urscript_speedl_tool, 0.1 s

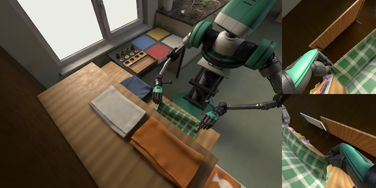R 95 856 519, -8 63 -78, -8 -78 -62, 0, tips 17 52 123, 22 63 126, 3 45 125, -13 47 121, -28 49 109. L 357 847 328, -64 51 -58, 49 85 21, 0, tips 13 -49 122, 22 -52 126, 2 -51 128, -12 -47 122, -28 -49 109. Base. Camera 949, -5 81 58, 100 6 0

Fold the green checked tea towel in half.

speedl(in_tool([0.021, -0.056, 0.007, 0.04, -0.02, -0.02]), a=5) # right
rq_move(255) # right
set_thumb([0.000, 0.000, 0.000]) # right
set_index([0.000, 0.000, 0.000]) # right
set_middle([0.000, 0.000, 0.000]) # right
set_ring([0.000, 0.000, 0.000]) # right
set_little([0.000, 0.000, 0.000]) # right
speedl(in_tool([0.019, 0.060, -0.016, -0.06, 0.02, 0.02]), a=5) # left
rq_move(255) # left
set_thumb([0.000, 0.000, 0.000]) # left
set_index([0.000, 0.000, 0.000]) # left
set_middle([0.000, 0.000, 0.000]) # left
set_ring([0.000, 0.000, 0.000]) # left
set_little([0.000, 0.000, 0.000]) # left
set_base([0.000, 0.000, 0.00])
